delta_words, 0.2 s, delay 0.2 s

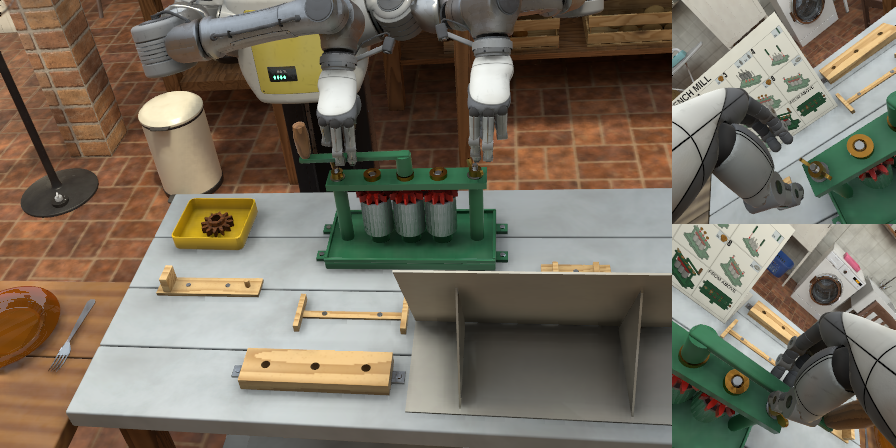R -88 788 1162, -6 100 -2, -16 -3 -99, 13, tips 16 36 133, 26 64 135, 7 65 135, -11 47 60. L 147 773 1123, 0 100 0, 16 0 99, 47, tips 13 -19 134, 26 -82 136, 7 -82 135, -11 -43 72. Camera 1006, -9 63 77, 99 14 0

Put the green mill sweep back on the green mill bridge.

R up 5 tipaway 0 open 3t500499500i500502500m500502500r500499500 L right 7 up 59 away 17 tipaway 0 open 22t498511500i500489500m500489500r500500500
